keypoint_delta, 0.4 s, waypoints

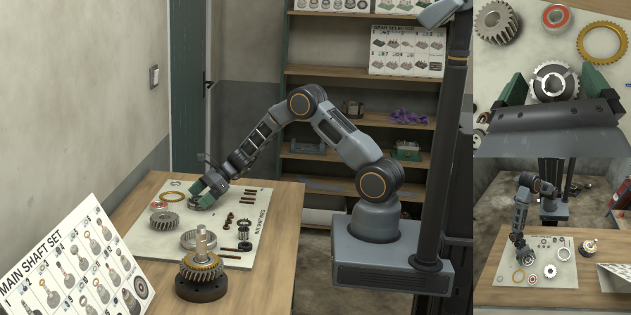R -111 749 1690, -73 62 -28, -36 0 93, 94. Base. Camera 793, 1 34 94, 100 -2 0

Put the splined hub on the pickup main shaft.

R500502500486499537514499463 B500500500
